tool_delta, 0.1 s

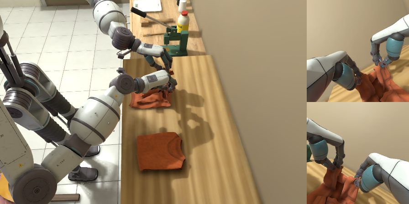R 65 792 688, 44 86 28, 84 -50 21, 0, tips 21 50 152, 28 69 154, 6 65 153. L 55 792 799, 48 85 -22, -86 51 9, 0, tips 23 -51 151, 29 -71 155, 6 -68 153. Base. Camera 922, 0 80 60, 100 0 0

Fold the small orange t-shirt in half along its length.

R503496493497500499501t503524490i501480492m501493496 L503504492503499501500t502477490i499520492m501507497
